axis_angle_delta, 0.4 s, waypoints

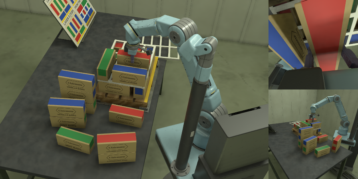R 520 229 958, -1 0 -100, 86 -51 -1, 57. Base. Camera -735 663 2072, 66 -24 -71, -31 -95 3

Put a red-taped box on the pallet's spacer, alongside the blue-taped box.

position: -0.1 0.0 -1.6; rotation: -0.61 -0.79 0.01 0.2; gripper: 4.8
base: 0.0 0.0 0.0
